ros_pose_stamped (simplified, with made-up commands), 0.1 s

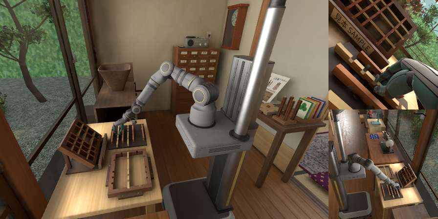R 526 -230 29, 14 0 -99, 99 -2 14, 6, tips 12 29 105, 18 47 106, 3 48 106. Base. Camera 424 675 649, -20 -87 -45, -98 21 2
pose: {position: {x: 0.5265, y: -0.2305, z: 0.0293}, orientation: {x: 0.711, y: 0.700, z: 0.050, w: 0.050}}
gripper: {position: 0.0056}
thumb: {thumb_x: 0.0124, thumb_y: 0.0295, thumb_z: 0.1048}
index: {index_x: 0.0181, index_y: 0.0475, index_z: 0.1057}
middle: {middle_x: 0.0033, middle_y: 0.0480, middle_z: 0.1055}
base: {forward: 0.0000, left: 0.0000, turn_left: 0.000}

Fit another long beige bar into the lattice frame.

pose: {position: {x: 0.5263, y: -0.2306, z: 0.0320}, orientation: {x: 0.711, y: 0.700, z: 0.050, w: 0.050}}
gripper: {position: 0.0025}
thumb: {thumb_x: 0.0125, thumb_y: 0.0318, thumb_z: 0.1038}
index: {index_x: 0.0180, index_y: 0.0465, index_z: 0.1049}
middle: {middle_x: 0.0033, middle_y: 0.0476, middle_z: 0.1048}
